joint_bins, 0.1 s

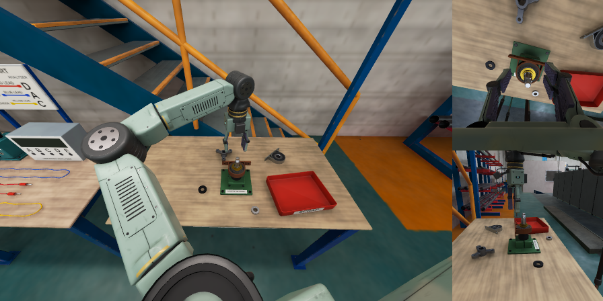R joints -25 103 77 101 75 100 -72, 661 -221 194, 1 0 -100, -12 -99 -1, 62. Torso joints 590. Base. Camera 234 -28 601, 69 -25 -68, -34 -94 0

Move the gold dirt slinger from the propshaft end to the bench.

125 127 127 135 127 126 127 132 128 128 128 128
